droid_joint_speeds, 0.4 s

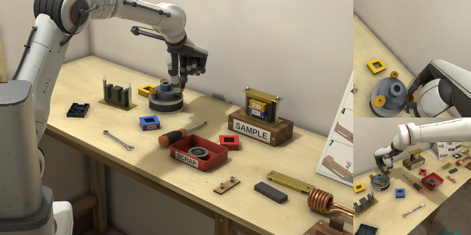R joints 39 26 85 2 36 -25, 644 -422 83, 1 1 -100, 86 -51 1, 7, tips 18 46 176, 23 85 178, 9 62 95, -14 58 84, -30 58 76. Torso joints 371. Base. Camera -1066 -262 799, 90 -8 -43, -8 -100 1

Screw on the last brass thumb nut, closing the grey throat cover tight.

[-0.14, -0.03, 0.05, -0.86, 0.01, 1.33, 1.00, 0.003, 0.002, 0.000, 0.000, 0.000, 0.000, 0.000, 0.003, -0.009, 0.000, 0.003, -0.006, -0.001, 0.002, -0.005, 0.000, 0.000, 0.000, 0.000]
